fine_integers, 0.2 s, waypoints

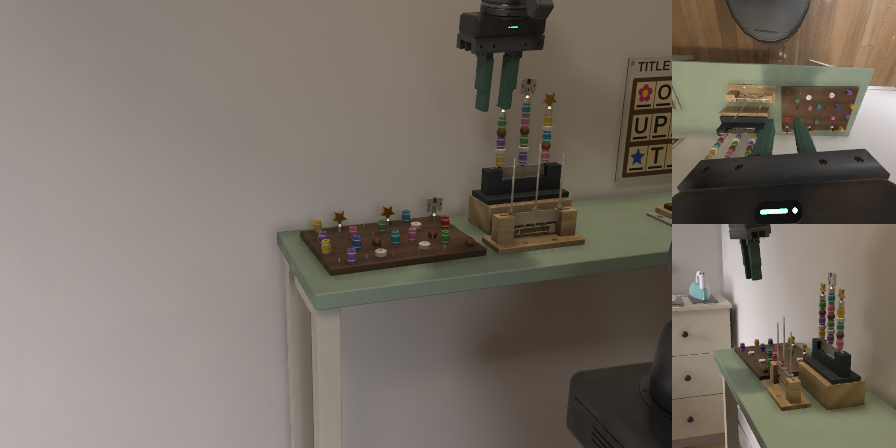R 412 140 1078, 10 1 -99, -18 98 0, 26. Camera -578 574 1262, 93 -19 -33, -21 -98 -1
41162,13951,107842,-2809,30235,79,2642

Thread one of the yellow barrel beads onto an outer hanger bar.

40338,15784,103804,-5359,28768,569,2197
